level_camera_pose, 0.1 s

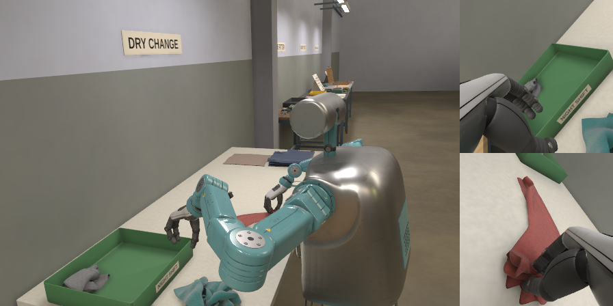R 172 721 1548, -4 100 0, -98 -4 -21, 2, tips 14 36 125, 18 52 125, 6 53 125. L -158 518 942, -7 100 5, 85 8 -52, 43, tips 15 -18 124, 21 -75 125, 4 -76 126. Base. Camera 1539, -1 26 96, 100 5 0
R543680637496600500402496479002t500500500i500500500m500500500 L461629486493600505585508448043t500500500i500500500m500500500 B500500500

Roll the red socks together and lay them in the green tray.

R543681637497600499402497479000t504530486i502482491m499491496 Lm500501499
